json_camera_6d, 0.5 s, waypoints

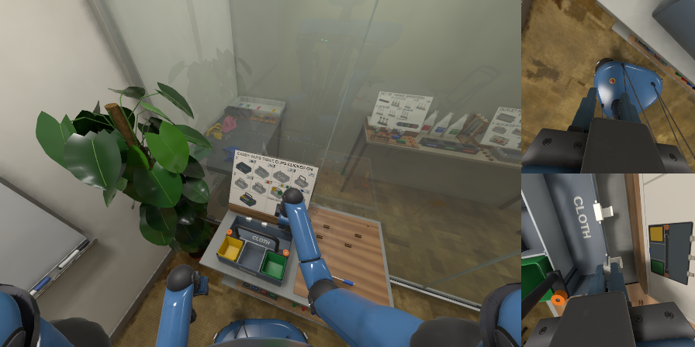R 100 243 818, -9 68 73, 34 -66 66, 10. L -234 461 677, 0 67 74, 100 -7 7, 36. Base. Camera 936, 0 -71 -71
{"right": {"position": [0.100, 0.243, 0.818], "rotation": [-0.935, -0.309, 0.173, 0.343, -0.664, 0.665], "gripper": 0.010}, "left": {"position": [-0.234, 0.461, 0.677], "rotation": [-0.099, -0.736, 0.670, 0.995, -0.071, 0.069], "gripper": 0.036}, "base": [0.000, 0.000, 0.000]}

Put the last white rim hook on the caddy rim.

{"right": {"position": [0.100, 0.261, 0.836], "rotation": [-0.935, -0.309, 0.174, 0.343, -0.663, 0.665], "gripper": 0.000}, "left": {"position": [-0.234, 0.461, 0.677], "rotation": [-0.099, -0.736, 0.670, 0.995, -0.071, 0.069], "gripper": 0.036}, "base": [0.000, 0.000, 0.000]}
